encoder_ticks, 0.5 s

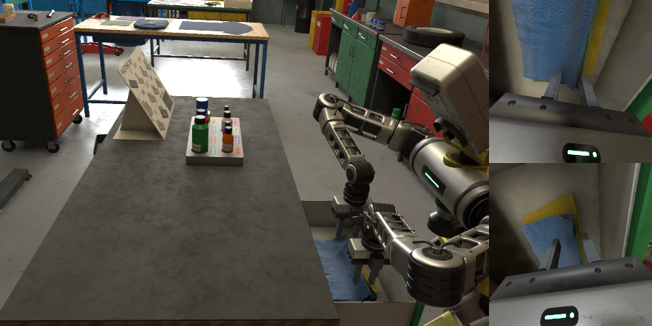R joints 104 30 -110 134 -90 72 12, 275 -79 737, 0 1 -100, -100 0 0, 40. L joints 97 36 -108 135 84 -74 9, 277 93 722, 0 -5 -100, -100 0 0, 33. Torso joints 221. Base. Camera 685 892 1474, -8 -89 -46, -100 6 6
3234,2387,793,3573,1019,2862,2186,40,3154,2457,820,3587,3002,1210,2152,33,221,0,0,2048

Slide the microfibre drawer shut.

3316,2445,885,3577,1168,2931,2121,40,3206,2468,876,3595,3094,1176,2137,31,222,0,0,2048
